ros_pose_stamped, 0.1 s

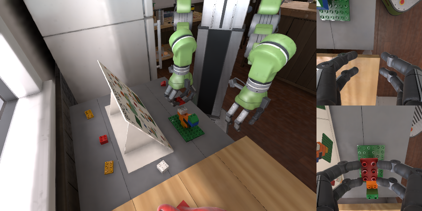R 523 -72 113, 1 0 -100, -76 65 -1, 26, tips 18 -21 130, 18 21 129, -18 21 130, -18 -21 129. L 572 173 130, 0 0 -100, -77 64 0, 46, tips 18 31 147, 18 -31 146, -18 -31 146, -18 30 146. Base. Camera 1031 69 559, -67 -33 -66, -39 92 -5
right_pose: {position: {x: 0.5228, y: -0.0716, z: 0.1131}, orientation: {x: -0.420, y: 0.907, z: -0.002, w: 0.006}}
right_gripper: {position: 0.0257}
right_thumb: {thumb_x: 0.0183, thumb_y: -0.0207, thumb_z: 0.1299}
right_index: {index_x: 0.0184, index_y: 0.0209, index_z: 0.1294}
right_middle: {middle_x: -0.0184, middle_y: 0.0210, middle_z: 0.1295}
right_ring: {ring_x: -0.0184, ring_y: -0.0206, ring_z: 0.1295}
left_pose: {position: {x: 0.5719, y: 0.1731, z: 0.1298}, orientation: {x: 0.425, y: -0.905, z: 0.001, w: 0.000}}
left_gripper: {position: 0.0459}
left_thumb: {thumb_x: 0.0185, thumb_y: 0.0307, thumb_z: 0.1466}
left_index: {index_x: 0.0184, index_y: -0.0312, index_z: 0.1465}
left_middle: {middle_x: -0.0184, middle_y: -0.0306, middle_z: 0.1465}
left_ring: {ring_x: -0.0184, ring_y: 0.0304, ring_z: 0.1464}
base: {forward: 0.0000, left: 0.0000, turn_left: 0.000}

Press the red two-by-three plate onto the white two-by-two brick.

right_pose: {position: {x: 0.5266, y: -0.0612, z: 0.1113}, orientation: {x: -0.415, y: 0.910, z: 0.001, w: 0.006}}
right_gripper: {position: 0.0112}
right_thumb: {thumb_x: 0.0183, thumb_y: -0.0077, thumb_z: 0.1219}
right_index: {index_x: 0.0184, index_y: 0.0009, index_z: 0.1184}
right_middle: {middle_x: -0.0184, middle_y: 0.0010, middle_z: 0.1185}
right_ring: {ring_x: -0.0184, ring_y: -0.0006, ring_z: 0.1185}
left_pose: {position: {x: 0.5718, y: 0.1729, z: 0.1297}, orientation: {x: 0.425, y: -0.905, z: 0.001, w: 0.000}}
left_gripper: {position: 0.0458}
left_thumb: {thumb_x: 0.0185, thumb_y: 0.0308, thumb_z: 0.1466}
left_index: {index_x: 0.0184, index_y: -0.0310, index_z: 0.1465}
left_middle: {middle_x: -0.0184, middle_y: -0.0304, middle_z: 0.1466}
left_ring: {ring_x: -0.0184, ring_y: 0.0302, ring_z: 0.1465}
base: {forward: 0.0000, left: -0.0001, turn_left: 0.001}
